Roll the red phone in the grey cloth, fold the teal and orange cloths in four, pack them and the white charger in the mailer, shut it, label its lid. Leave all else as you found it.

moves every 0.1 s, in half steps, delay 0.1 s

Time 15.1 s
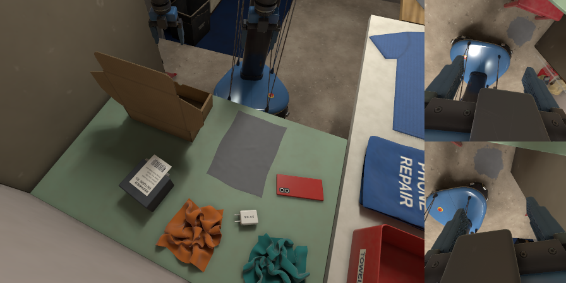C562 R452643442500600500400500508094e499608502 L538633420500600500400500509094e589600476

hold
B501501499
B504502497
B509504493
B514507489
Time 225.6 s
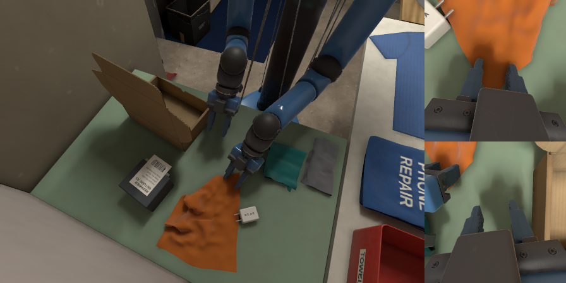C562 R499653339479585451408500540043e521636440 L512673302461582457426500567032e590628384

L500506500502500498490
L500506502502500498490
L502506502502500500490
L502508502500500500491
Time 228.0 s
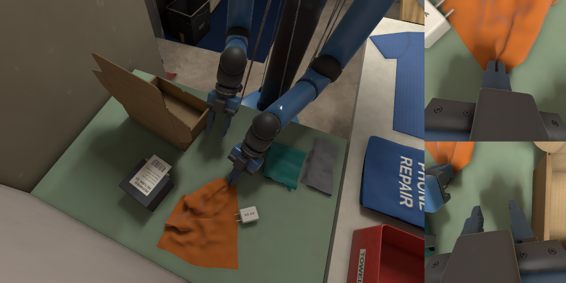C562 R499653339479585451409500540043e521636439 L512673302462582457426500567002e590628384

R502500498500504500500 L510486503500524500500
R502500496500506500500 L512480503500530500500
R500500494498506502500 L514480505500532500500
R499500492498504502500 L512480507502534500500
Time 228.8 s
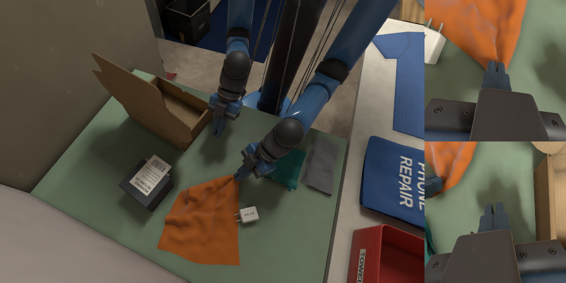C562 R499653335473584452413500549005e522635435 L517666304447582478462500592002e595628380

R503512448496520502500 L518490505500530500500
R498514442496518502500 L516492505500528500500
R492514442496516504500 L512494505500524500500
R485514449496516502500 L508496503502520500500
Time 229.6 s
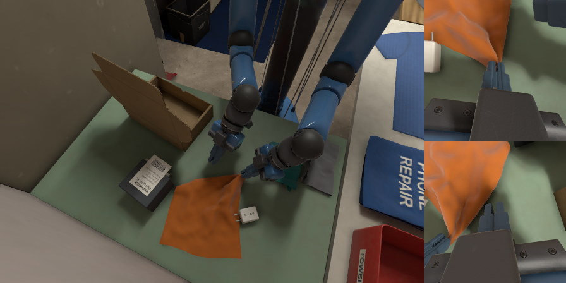C562 R495659312460580456426499567005e522626415 L522664305443582495491500600002e597627376

R479510455498506500500
R479508455498506500500 L502498500500502500500
R482506463498506502500 L502498500500504500500
R486506475
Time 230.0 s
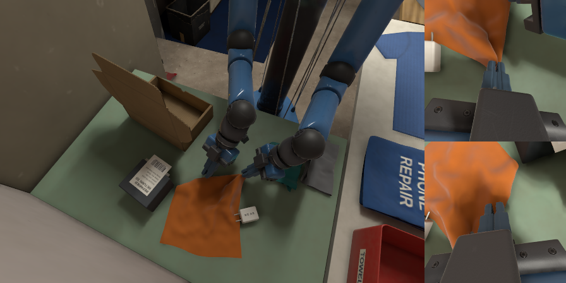C562 R490661302457579457429500571005e520619406 L522663305443582496492500600002e597627376

hold
R498498498
hold
hold
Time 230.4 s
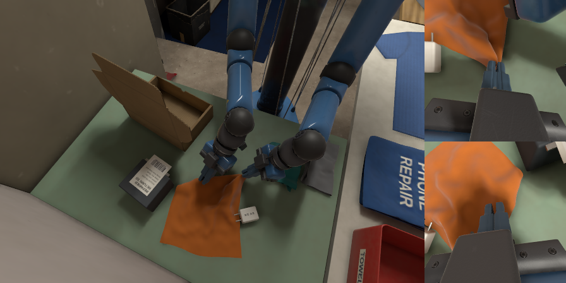C562 R489662300456579457430499571005e520618405 L522663305443582496493500600002e597627375

R509496515500500500533
R516492531500496498500 L500496500500498500500
R523488547502494498500 L500490502
R528486556502492498500 L500484504500496500500
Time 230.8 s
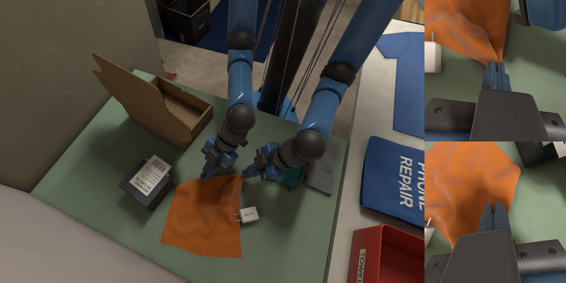C562 R490661303457579457429500570005e520621408 L522663305443582496492499600002e597627376

R530486560502492498500 L500478504
R530486562502492498500 L500474502498496500500
R528486562502488498500 L498470502498496500500
R524488563502486498500 L496464506500494500500
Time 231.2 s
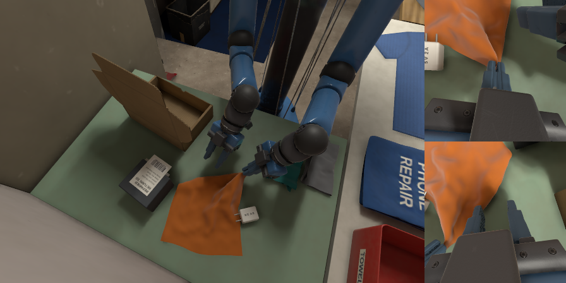C562 R497657318462581455424500565038e523630424 L522658306443582493489500599002e597627376

R518488567504484498500 L491452509500492500500
R513488571504484500500 L487444513500492500500
R507490572502482500500 L479438515500492502500
R506492568502482498500 L475436518500492502500
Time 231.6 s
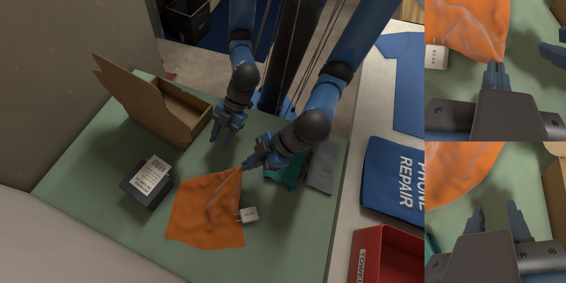C562 R501655331467582452418500557038e523635434 L521649308443582490484500599002e595627377

R506494560502484498500 L475438518500492502500
R509498552502488500500 L471444518500492502500
R511500545502492500500 L467446518500490502500
R511502543502492500500 L465448518500490502500
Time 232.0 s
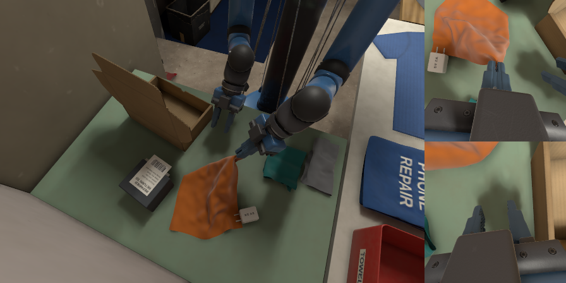C562 R503654345474582450411500546038e523638449 L514634312443581486476500597002e589624376

R509502542502492500500 L461448521498492502500
R508502538500494500500 L457450523498492502500
R508504532500494500500 L451452523500490502500
R510504527500494500500 L451454523500490504500
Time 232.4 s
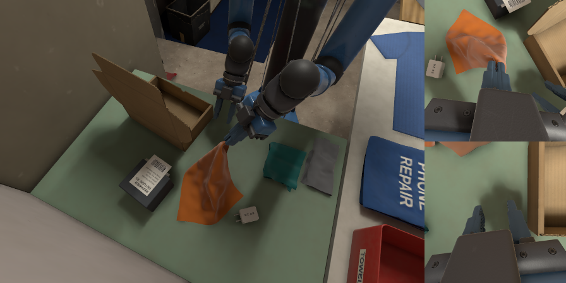C562 R505654354477583449409500541038e523639457 L505623317443580481470500595002e582621376

R507504520500496500500 L461464519
R505504512500496500500 L473476514500496502500
L484488507
hold
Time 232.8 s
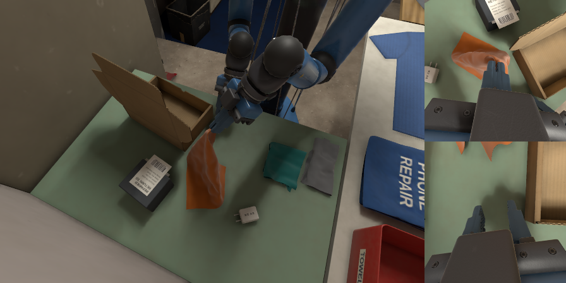C562 R506655358479583448407500537038e524639461 L497616320442579479465500594002e577618376

hold
hold
hold
hold
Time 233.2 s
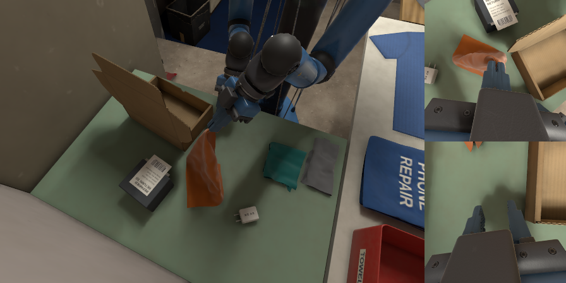C562 R506655358479583448407500537038e524639461 L497616320442579479465500594002e577618376

hold
hold
hold
hold
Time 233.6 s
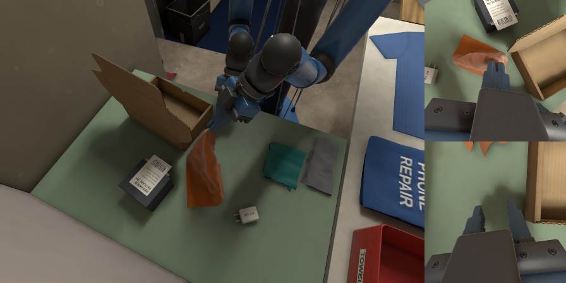C562 R506655358479583448407500537038e524639461 L497616320442579479465500594002e578618376

hold
hold
hold
hold
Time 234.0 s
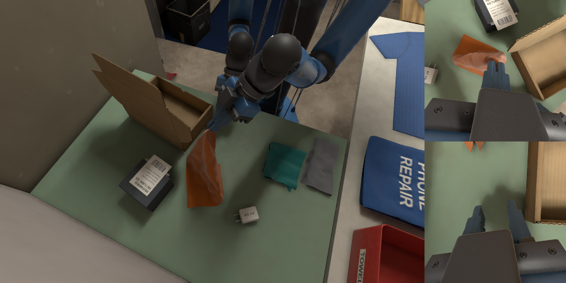C562 R506655358479583448407500537038e524639461 L497616320442579479465500594002e578618376

hold
hold
hold
hold
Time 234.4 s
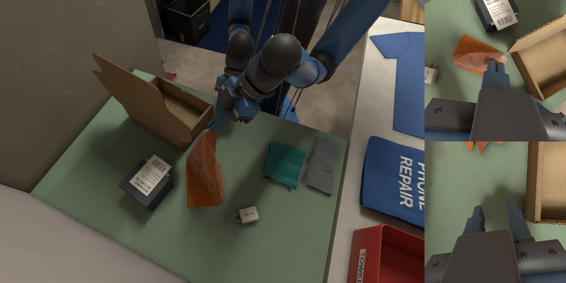C562 R506655358479583448407500537038e524639461 L497616320442579479465500594002e578618376

hold
hold
hold
hold
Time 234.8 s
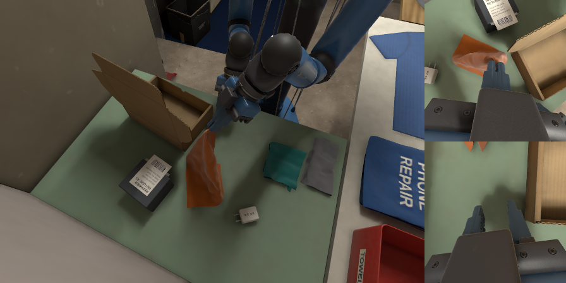C562 R506655358479583448407500537038e524639461 L497616320442579479465500594002e578618376

hold
hold
hold
hold
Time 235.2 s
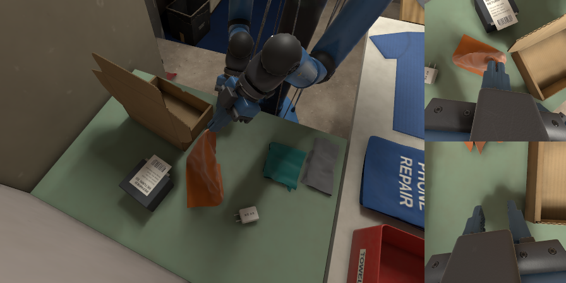C562 R506655358479583448407500537038e524639461 L497616320442579479465500594002e578618376

hold
L498508496498498500500
L495520490498496500500
L493526484500494500500
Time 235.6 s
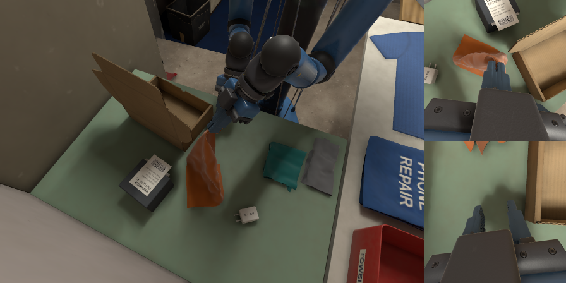C562 R506655358479583448407500537038e524639461 L496618319443579478464500593002e578619376

L493528478500494500500
L492524470498494500500
L494520464498492500500
L493514460500492500500
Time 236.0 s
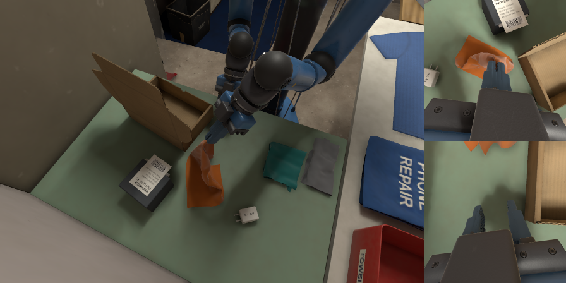C562 R506655358479583448407500537038e524639461 L495624313444579474460501591002e578618375

L495514458500492500500
L495516458500492500500
L495518460500492502500
L496518464500494502500
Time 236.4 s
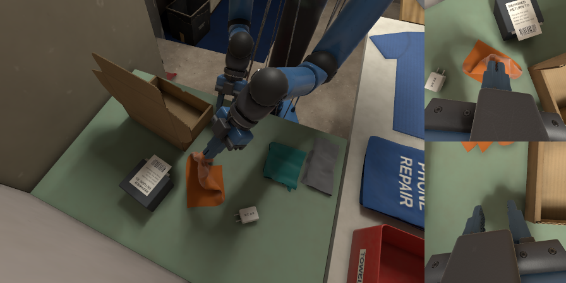C562 R506655358479583448407500537038e524639461 L493628304445579472454500589002e577615372

L494520464500494500500
L494522464498492500500
L496524466498492500500
L496526466500492500500
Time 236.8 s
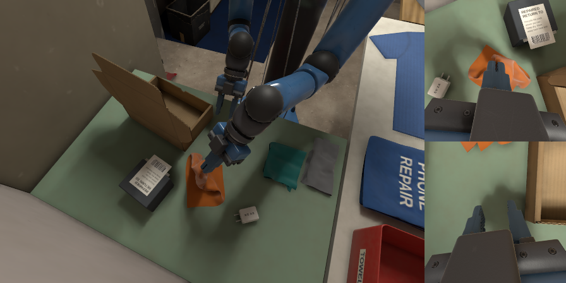C562 R506655358479583448407500537038e524639461 L492633296447579469450501587002e576612369

L496528468500494500500
L496530470500494500500
L496530472500494500500
L497532478500494500500
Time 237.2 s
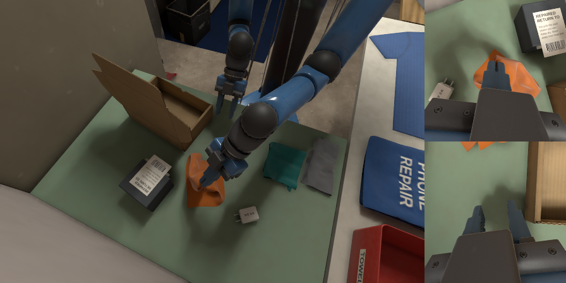C562 R506655358479583448407500537038e524639461 L491639289448579467446500584002e575609366

L499536482498494500500
L499538486498492500500
L499538488500492500500
L499530492500494500500
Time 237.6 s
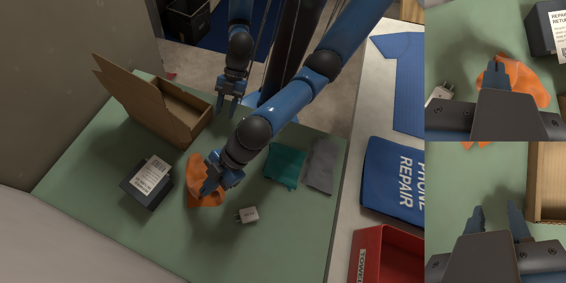C562 R506655358479583448407500537038e524639461 L491647286450579464442501582002e574609366

L500520496
L500510500500498500500
hold
hold
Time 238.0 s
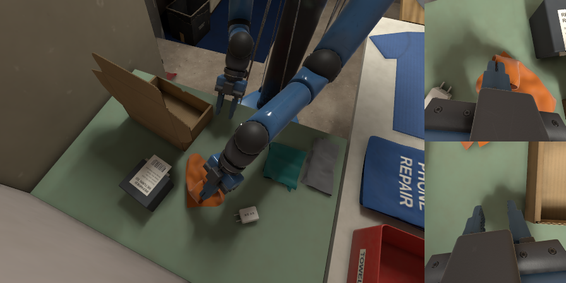C562 R506655358479583448407500537038e524639461 L491651285451579463440501580002e574608365

R499498486500506500500 L500500502500506500500
R498500470500514500500 L500500502500510502500
R497500454500520500500 L502500500500516502500
R494502444498524500500 L502500498500520500500
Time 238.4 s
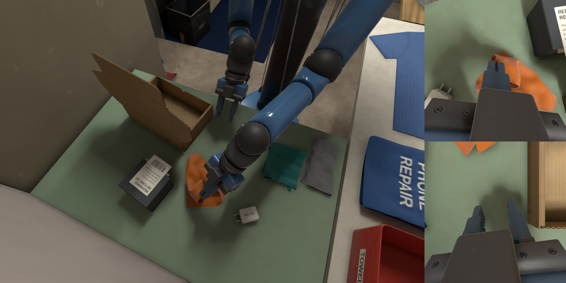C562 R506655353475583450410500544038e524639457 L490651286448579466445500583002e574608365

R490502443498526500500 L500498500500522500500
R486502445500526502500 L500500502502522500500
R485502447500526502500 L500498502500522500500
R483504449498526500500 L500498502500522500500
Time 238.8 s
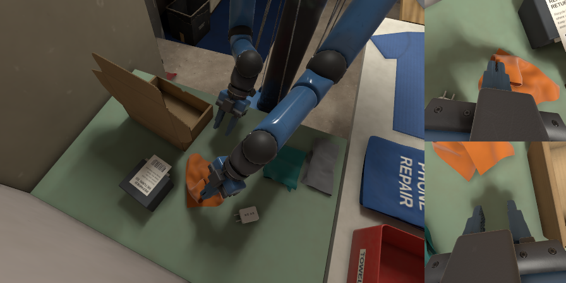C562 R503656339464582456422500563038e524636440 L491651285443579476461500592002e575606361

R479506451498524500500 L500500502500520500500
R475510452498522502500 L500498502500518502500
R475514454498522502500 L500498502500516500500
R473518456498522500500 L502500502500514500500
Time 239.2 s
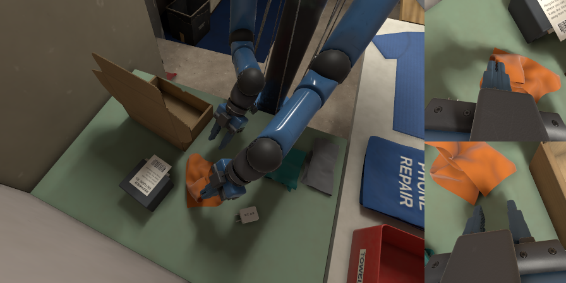C562 R498658330457582461433500574038e524633430 L491651286440578483473500596002e575603359

R471524456500522500500 L502500502500514500500
R471526458500522502500 L500498502500514500500
R478520467498518502500 L500498500502510500500
R485514479498512500500 L500500500502508500500
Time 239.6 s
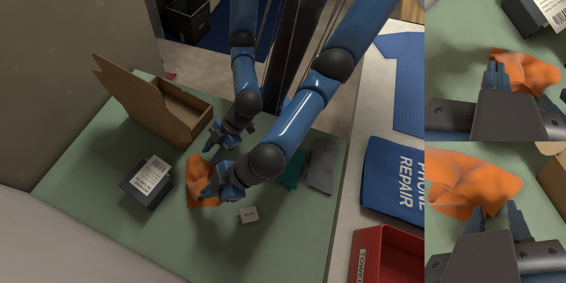C562 R492664319450581469448500585038e523627417 L491651286439579490484500599002e575599355

R491506491
hold
hold
hold
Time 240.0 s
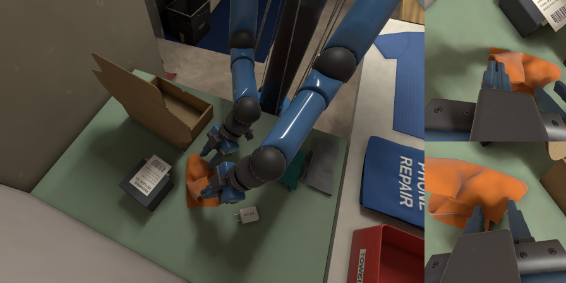C562 R491665318449581470450500586038e522626415 L491651286439579491486500599002e575598355

R496500498
R490500495
R486502493500502500500
R486502493
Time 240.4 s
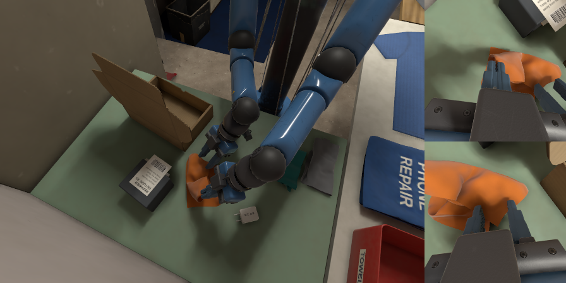C562 R489665317449581471450500587038e522625414 L491651286439579491486500599002e575598355

R486506495500502500500
R490510497500502498500
R492512497500502498500
R494516496502502498500
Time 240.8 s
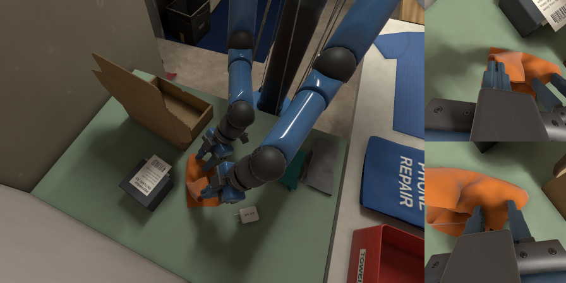C562 R486667316449581472451500587038e521624412 L491651286439579491486500599002e575598355

R496518498
R496518500500502500500
R498514500
R500510500
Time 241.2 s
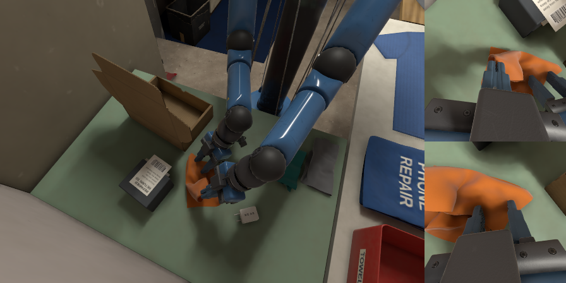C562 R485671315449582473453500588038e520623411 L491651286439579491486500599002e575598355

hold
hold
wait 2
R500502500
hold
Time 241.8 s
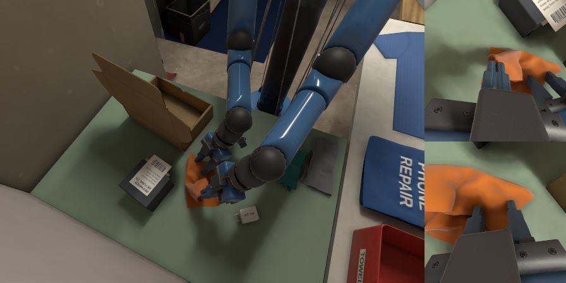C562 R485672315449582473453500588038e520623411 L491651286439579491486500599002e575598355

R500502500
hold
hold
hold
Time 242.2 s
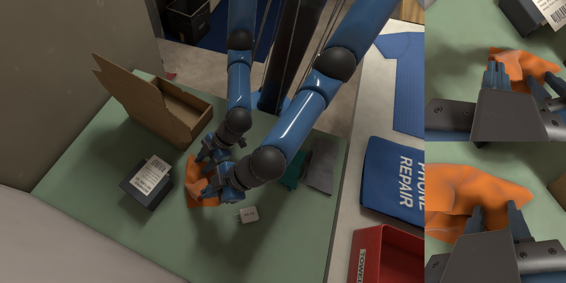C562 R485672315449582473453500588038e520623411 L491651286439579491486500599002e575598355

R500502500498500498500
R500502500496500496500
R500500502492500495500
R498500502488500493500
R496502504488500495500
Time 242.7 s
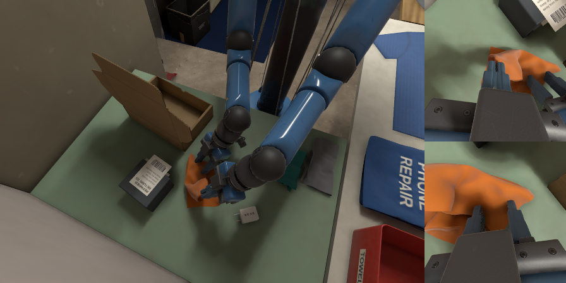C562 R485672316451582470453505588038e520624413 L491651286439579491486500599002e575598355

R497502508492500497500
R493504514496500496500
R489506519 L500500500
R489506519502500500500
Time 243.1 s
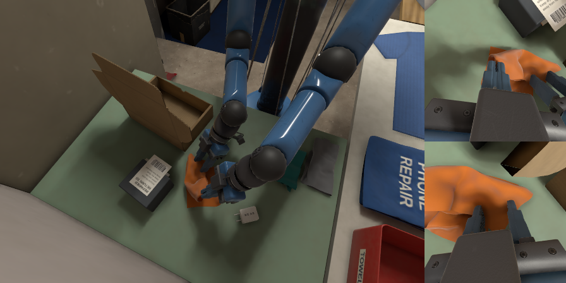C562 R485672317454581464453512587038e519627418 L491651286439578491486500599002e575598355

R491508515504500502500
R495508510506500504500
R496508506512500507500
R498508502514500507500
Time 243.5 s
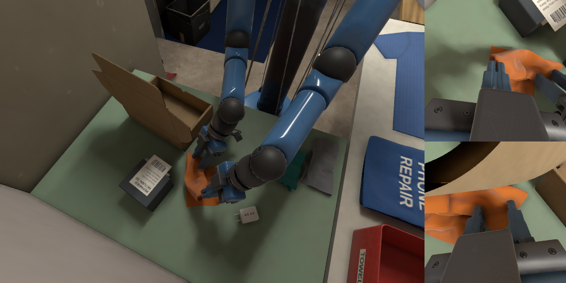C562 R483672320453581465452510587038e519628420 L491651286439579491486500599002e575598355

R498506502512500505500
hold
hold
hold
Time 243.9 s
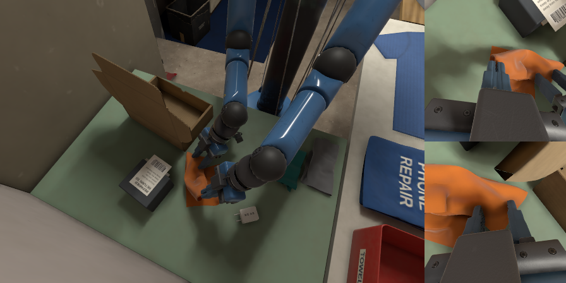C562 R483672320450582472452501588038e520626416 L491651286439579491486500599002e575598355

R500504500502500500490
R500504500502500500490
R500506500502500500490
R500506502500500500490
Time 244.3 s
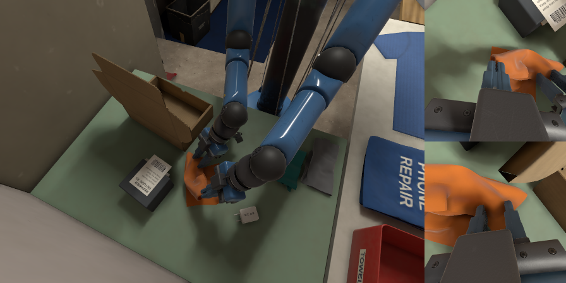C562 R483672320450582472452500588028e520626416 L491651286439579491486500599002e575598355

R500506502500500500490
R498506502502502500490
R498506502502502500491
R500506502502500500495
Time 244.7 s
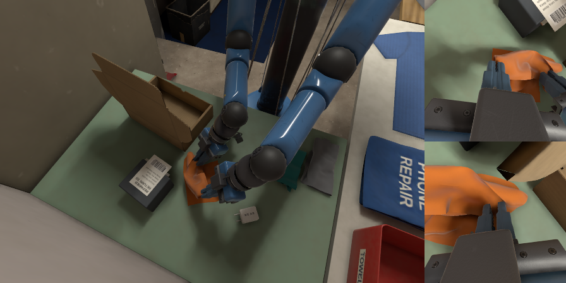C562 R483672320449582472453501588009e520626416 L491651286439579491486500599002e575598355

R500506502502500500495
hold
hold
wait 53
R502500500502496500500 L502498500
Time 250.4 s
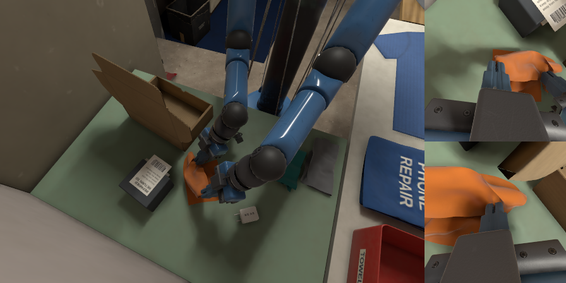C562 R483672320449582472453500588003e520626416 L491651286439579491486500599002e575598355

R504492500502492500500 L506496500500498500500
R506482500500490500500 L510494501
R508472501500488500500 L514490503498498498500
R508464501500488500500 L518486507498496498500
